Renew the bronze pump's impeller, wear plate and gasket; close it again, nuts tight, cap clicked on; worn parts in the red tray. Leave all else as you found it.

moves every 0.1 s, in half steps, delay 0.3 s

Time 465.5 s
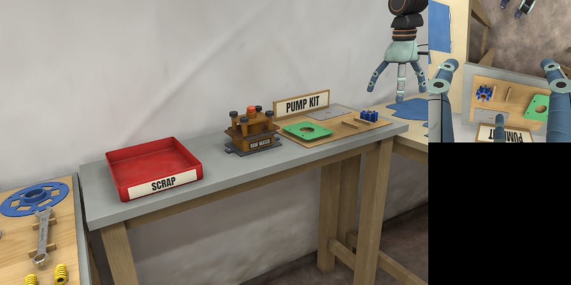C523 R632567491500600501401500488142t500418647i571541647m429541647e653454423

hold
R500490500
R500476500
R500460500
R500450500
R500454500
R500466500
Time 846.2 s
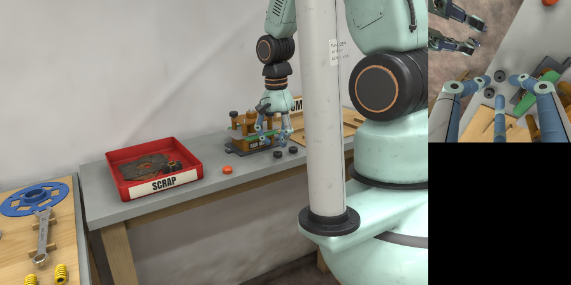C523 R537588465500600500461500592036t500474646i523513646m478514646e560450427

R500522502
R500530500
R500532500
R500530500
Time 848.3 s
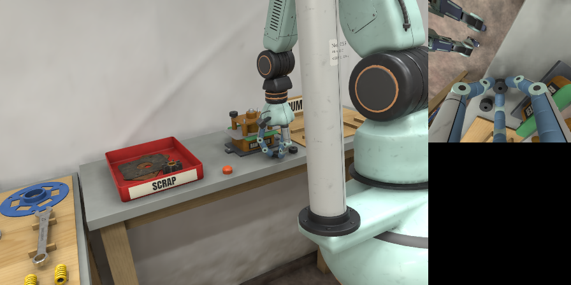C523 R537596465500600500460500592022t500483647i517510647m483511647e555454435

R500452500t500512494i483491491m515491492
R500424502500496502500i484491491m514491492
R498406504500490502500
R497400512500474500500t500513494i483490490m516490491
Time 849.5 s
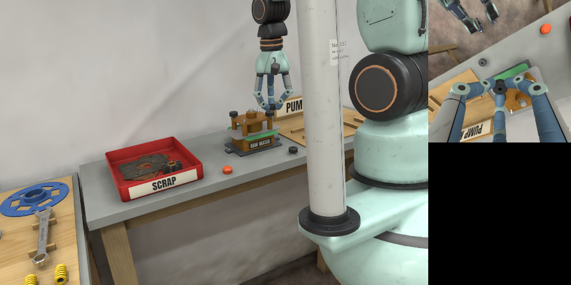C523 R536563473499600500412500548019t500484646i515509646m484510646e567445415

R491500543500400500500
R491500543500402502500
R489500545500400502500
R489502545502402502500
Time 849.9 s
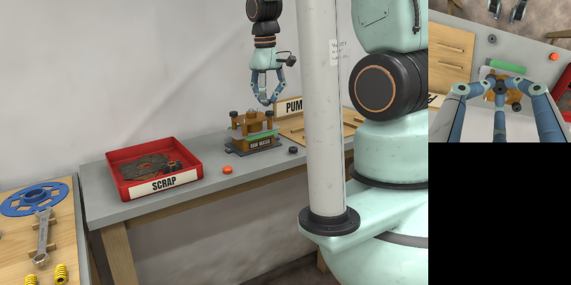C523 R533562483500600499403500476019t500484646i515509646m484510646e564447422

R491502545502400502500
R491500541502404500500
R492500539500412500500
R492508531500430502500
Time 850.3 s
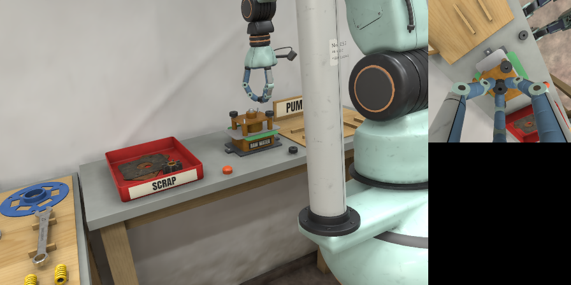C523 R531562493500600499445500417019t500484646i515509646m484510646e561450429

R495518524502448502500
R499526512502472500500
R500530504t500515492i481489489m519489489
R498522498t500512494i485491492m515491492
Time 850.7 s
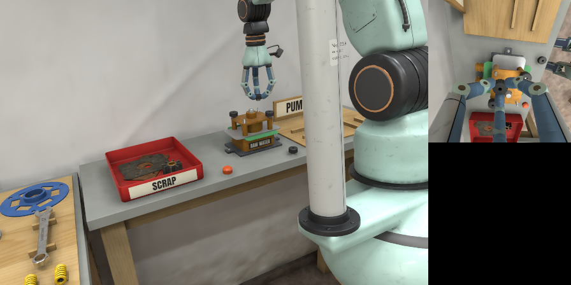C523 R529563502500600499506499400019t500484646i515509646m484510646e559454435

hold
hold
hold
R502500502
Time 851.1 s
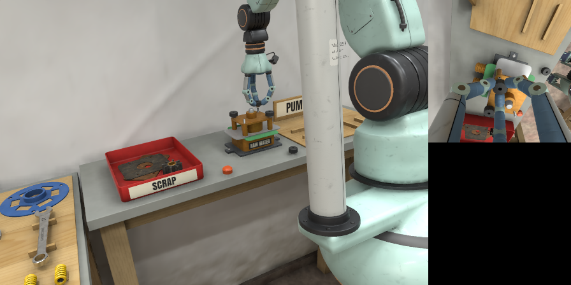C523 R529568503501600500519500402019t500484646i515509646m484510646e557456438

hold
R500504502
R500508502
R500510500
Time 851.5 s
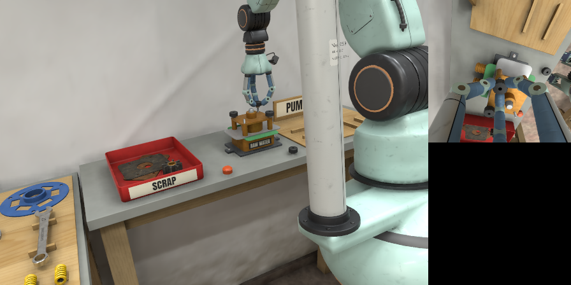C523 R529568503500600500518500402020t500484646i516509646m484510646e558456438

R500512500
R500512500
R500510500
R500508500
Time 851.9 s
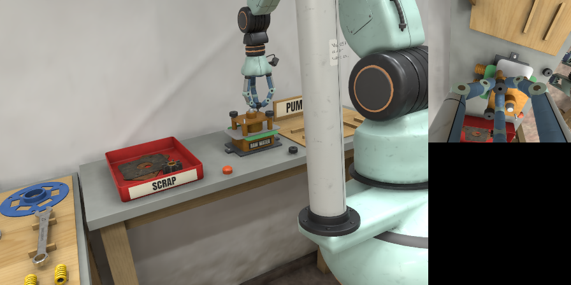C523 R529570503500600500518500402020t500484646i516509646m484510646e557456439

R500504500t500513493i483490490m517490490
Rt500515493i481489489m519489489
Rt500516492i479488487m521488487
Rt500517491i478487486m522487486
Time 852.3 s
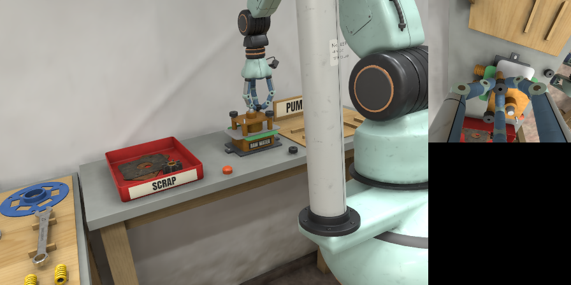C523 R529572503500600500518500402019t500484646i515509646m484510646e557457440

R500504500500508500500
R500504500500524500500
R500504498500544500500
R500504498500566500500
R500502498498586500500
R500502498498604500500
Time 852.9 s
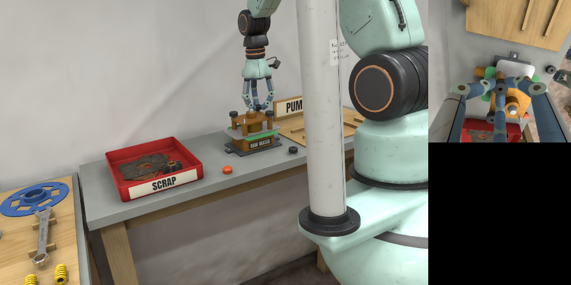C523 R529572503500600501506501400019t500484646i516509646m485510645e557457440

R500504500500614500500
R500504500500618500500i477489486m520486487
R500502500500618500500
R498502500500618498500
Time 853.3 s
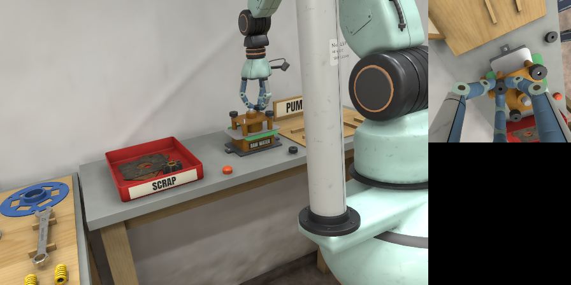C523 R529572503500600500442500418019t500484646i516508646m485510645e557457440

R498504500500618498500
R498504500500618500500
R498502502500616500500
R500502502500618500500
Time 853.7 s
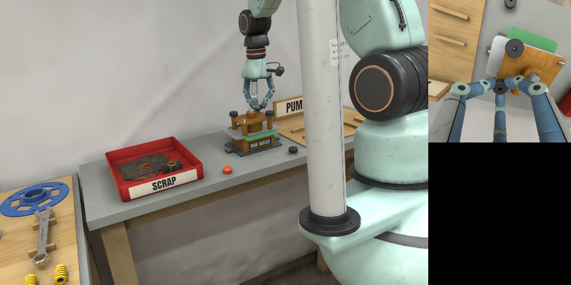C523 R529572503500600500400500492019t500484646i516509646m485510645e557457440

R500502502500616500500
R500502502500618500500
R500502504500618498500
R500502504500618498500i476490486m520486487
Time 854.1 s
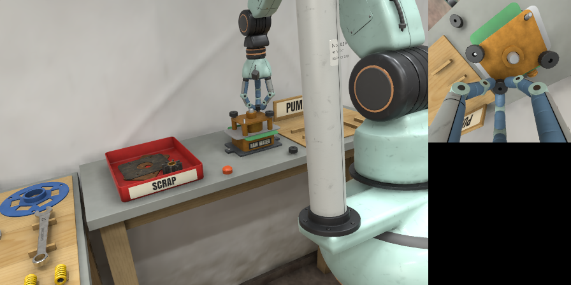C523 R529572503500600500429500571019t500484646i516508646m485510645e557457440

R500502502500618500500
R502502502500618500500
R502502502500616498500
R502502502500616498500
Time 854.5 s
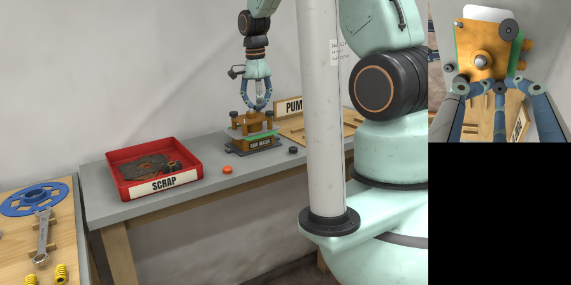C523 R529572503500600500509500600019t500483646i516508646m484509645e557457440

R502502502500616498500
R502502502500618498500
R502502502500618498500
R502502500500616498500
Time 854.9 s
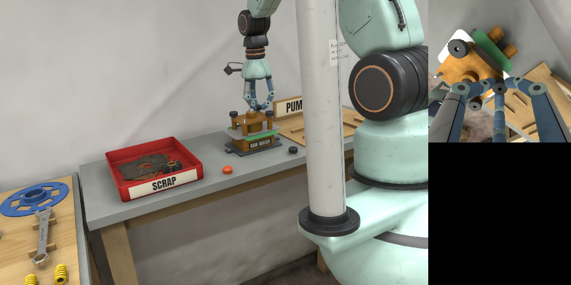C523 R529572503500600500582500557019t500483646i515509646m484509645e557457440

R502502500500618498500
R502502500500618498500
R502502500500604500500
R502502500500576500500
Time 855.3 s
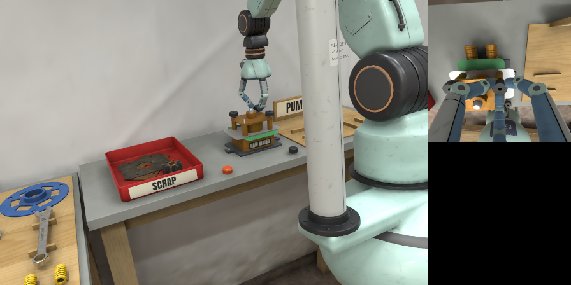C523 R529572503500600500597500474019t500483646i515509646m484509645e557457440

R502502498500544498500i478488487
R502502498500518498500
hold
hold
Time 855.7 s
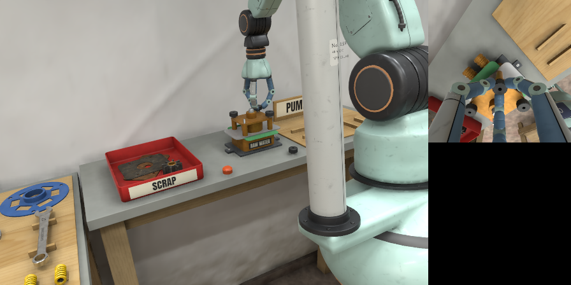C523 R529572503500600500560500420019t500484646i515509646m484509645e557457440

R500502500498498500500t500509496i488494494m511493494
R500502500498490500500t500501500i499500500m501500500
R502502500500468500500t500498500i502501500m498501500
R500502498500442500500t500496500i504502500m497502500
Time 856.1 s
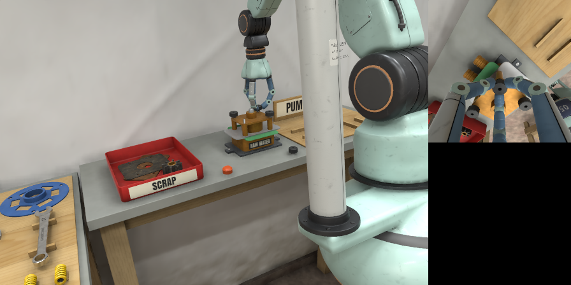C523 R529572503500600500557500418019t500483646i515509646m484509645e557457440

R500502498500414500500t500496500
R500502500500392502500
R500500500500382502500t500498500
R500500500500380502500t500498500i502501500
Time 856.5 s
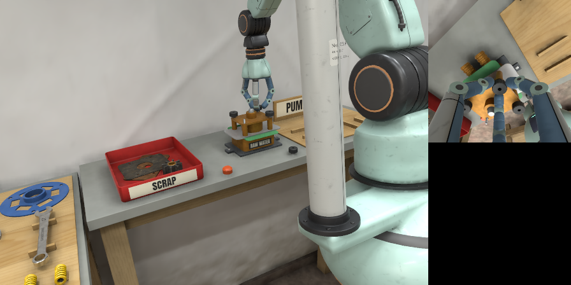C523 R529572503500600500580500440026t500480646i517511646m481510646e557457440

R500500500500380500500t500498500
R502500500500380500500m499501500
R500500500500382502500m499501501
R500500500500382502500
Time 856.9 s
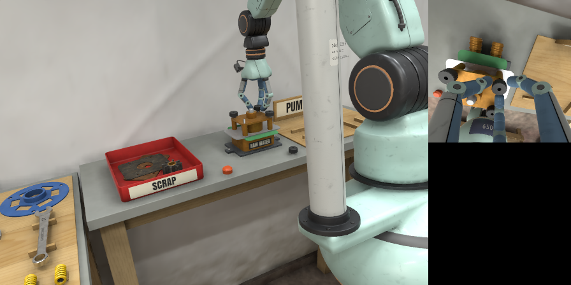C523 R529572503500600500597500523030t500477646i520512646m480511646e557457440

R500500500500382500500
R500500500500382500500t500499500
R500500500500380502500
R500500500498380502500i501500501
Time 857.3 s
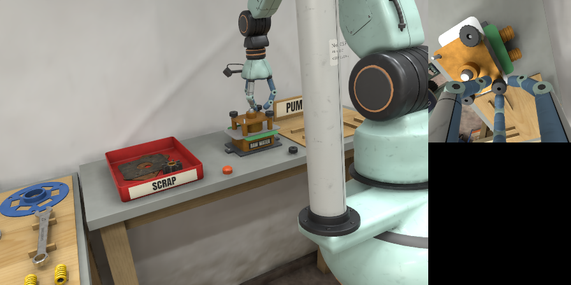C523 R529572503500600500543500590032t500476646i521512646m479512647e557457440

R500500500500382500500
R500500500500382500500
R500500500500380500500
R500500500500382502500
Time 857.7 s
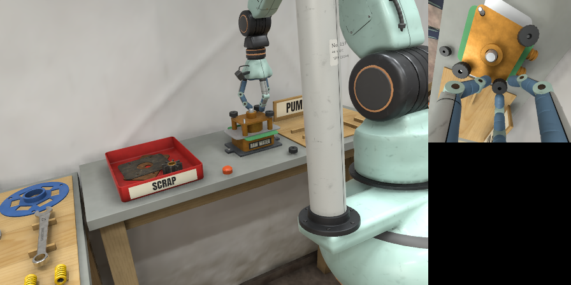C523 R529572503500600500456500590033t500475646i521512646m479512647e557457440

R500500500500380502500
R500500500500380500500
R500500500500382500500
R500500500500380500500
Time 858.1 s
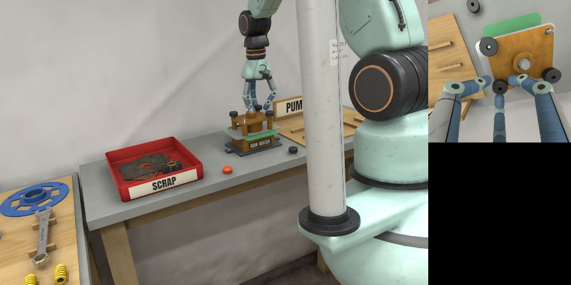C523 R529572503500600500402500522033t500475646i522513647m479512647e557457440

R500500500500380502500
R500500500500380502500
R500500500500382500500
R500500500500386500500
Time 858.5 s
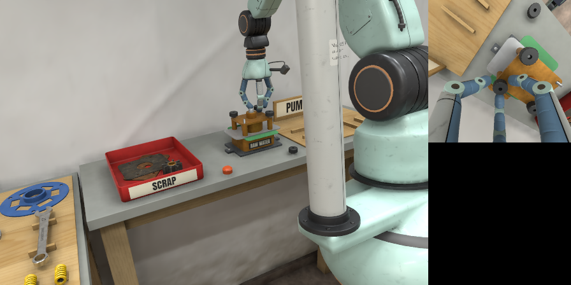C523 R529572503500600500422500437033t500475646i522513647m479512647e557457440

R500500500500410502500
R500500500500444502500
R500500500500470500500
hold
